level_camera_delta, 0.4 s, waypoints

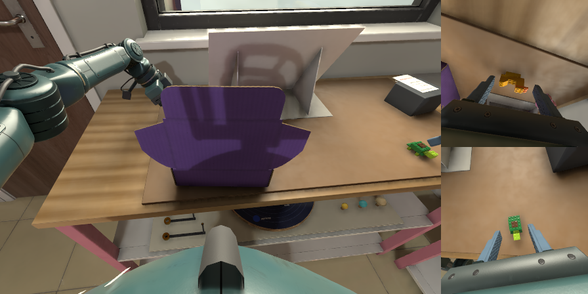R 574 347 368, -15 88 44, 95 0 32, 56. L -149 387 560, 47 88 9, -20 1 98, 80. Base. Head 0 46. Camera 427, 0 72 70, 100 0 0

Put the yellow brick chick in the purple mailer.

R500500500 L502509500500500500500 B500500500 E501499
